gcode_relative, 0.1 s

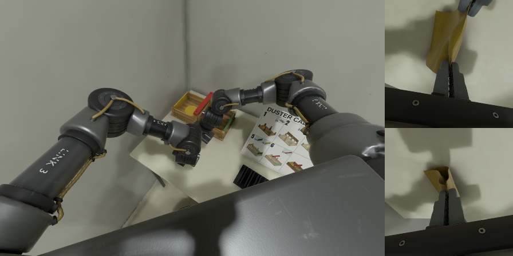R 472 -134 91, 1 36 -93, -77 -59 -24, 3. L 408 -64 90, 36 -2 -93, -66 -71 -24, 4. Head -16 55. Camera 119 -20 753, 55 -16 -82, -28 -96 0

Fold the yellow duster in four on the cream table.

T1 G91 G1 X-6.6 Y-5.9 Z-12.4 A0.0 B0.0 C0.0 S0.0
T2 G91 G1 X-6.2 Y-6.1 Z-12.8 A0.0 B0.0 C0.0 S5.3
